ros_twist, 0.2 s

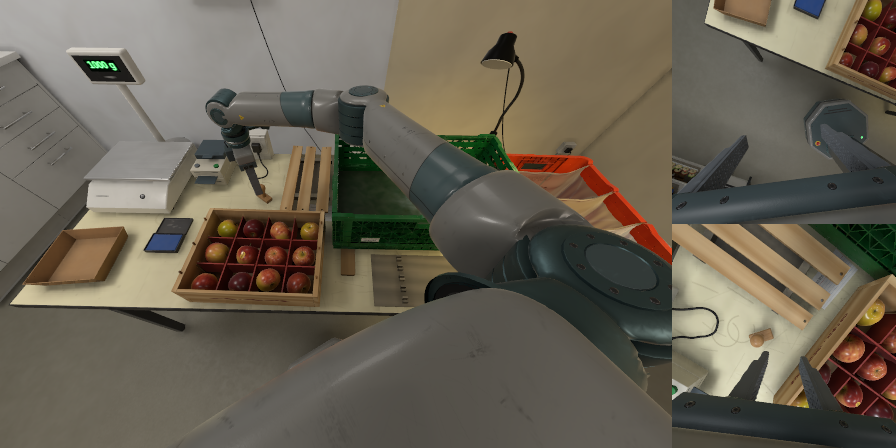R 726 -60 138, 0 0 -100, -100 7 0, 54. L 353 453 348, 0 0 -100, 0 -100 0, 128. Base. Head -29 55. Camera 119 -33 682, 51 -28 -82, -48 -88 0

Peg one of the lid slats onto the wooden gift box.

right_twist: {linear: {x: 0.034, y: -0.081, z: -0.011}, angular: {x: 0.00, y: 0.01, z: 0.71}}
right_gripper: {position: 0.054}
left_twist: {linear: {x: 0.000, y: 0.000, z: 0.000}, angular: {x: 0.00, y: 0.00, z: 0.00}}
left_gripper: {position: 0.128}
cmd_vel: {linear: {x: 0.000, y: 0.000}, angular: {z: 0.00}}
head: {pan: 0.00, tilt: 0.00}
